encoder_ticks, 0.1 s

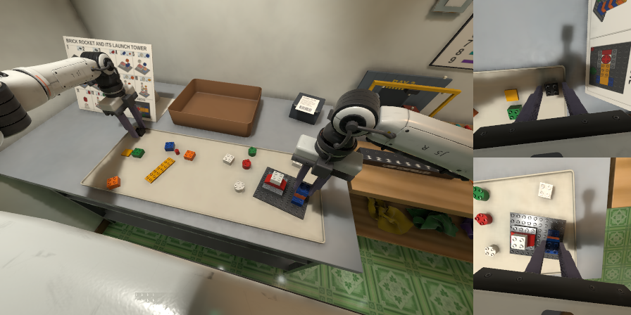R joints 78 34 -82 109 -99 94 -92, 414 -112 69, 0 1 -100, -23 -97 -1, 30. L joints 85 51 -100 41 -82 79 -96, 546 543 27, 0 0 -100, 100 9 0, 48. Torso joints 316. Base. Head 14 52. Camera 143 19 499, 60 15 -78, 25 -97 0
2939,2432,1112,3289,925,3116,997,30,3019,2627,914,2513,1117,2949,961,48,316,0,0,2048,2211,2635

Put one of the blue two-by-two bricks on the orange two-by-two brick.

2939,2432,1112,3288,925,3116,997,44,3018,2627,914,2513,1117,2949,961,8,316,0,0,2048,2211,2635
